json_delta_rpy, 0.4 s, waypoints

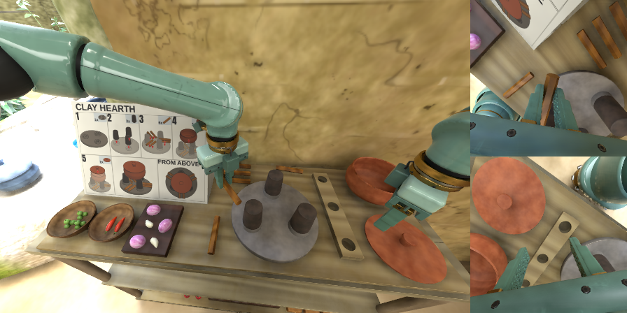R 404 -306 954, 1 0 -100, -70 71 0, 62. L 478 59 941, -1 2 -100, 59 -80 -2, 17. Base. Head 5 41. Camera 193 7 1282, 75 6 -66, 8 -100 0

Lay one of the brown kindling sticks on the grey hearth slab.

{"right": {"position": {"x": 0.0, "y": 0.1, "z": 0.0}, "rotation": {"roll": 0.1, "pitch": 0.0, "yaw": 0.0}}, "left": {"position": {"x": 34.5, "y": -52.3, "z": -50.6}, "rotation": {"roll": -0.2, "pitch": -0.9, "yaw": 18.9}, "grip": 0.09}}
